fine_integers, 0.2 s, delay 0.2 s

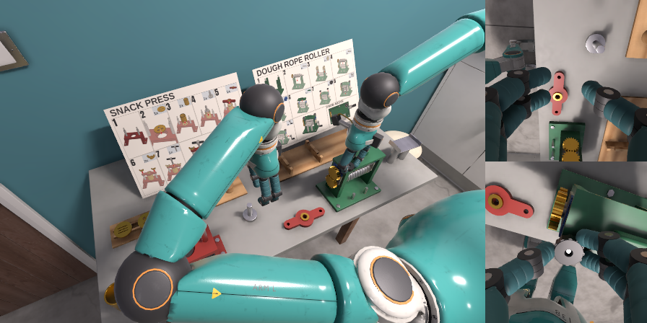R 367 17 165, 0 1 -100, 35 -94 -1, 20, tips 0 -18 146, 12 17 146, -12 20 147. L 365 283 221, -1 0 -100, 100 0 -1, 28, tips 0 23 145, 12 -22 147, -12 -22 147. Base. Camera 54 446 726, 61 -24 -75, -41 -91 -5
36653,1734,16545,-30805,-5581,-90,1962,0,-1836,14554,1152,1699,14618,-1151,1974,14677,36503,28347,22131,-22129,-22146,132,2775,0,2314,14540,1152,-2156,14683,-1152,-2187,14688,0,0,0

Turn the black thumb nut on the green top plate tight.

36512,1586,16573,-26221,-17228,11,3212,0,-2536,14554,1151,2433,14614,-1151,2358,14680,36521,28341,22103,-22127,-22145,133,2818,0,2370,14538,1151,-2163,14679,-1151,-2245,14684,6,17,0
